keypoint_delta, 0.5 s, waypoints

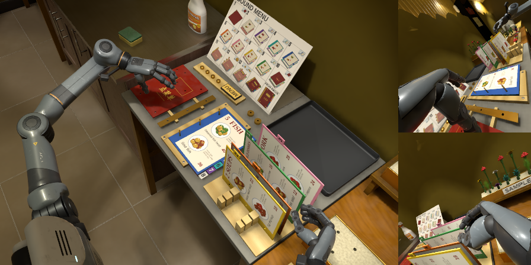R 247 811 369, -36 34 87, 91 -8 41, 8, tips 17 35 123, 25 60 124, 6 59 125, -14 60 121. L -152 897 899, 48 87 -9, -85 49 18, 96, tips 17 13 122, 29 -106 123, 6 -107 125, -18 -107 121. Base. Camera 1042, -1 79 61, 100 1 0

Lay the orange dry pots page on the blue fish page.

R503532499502501501493501498t500500500i500500500r500499500 L500500500t500500500 B500500500
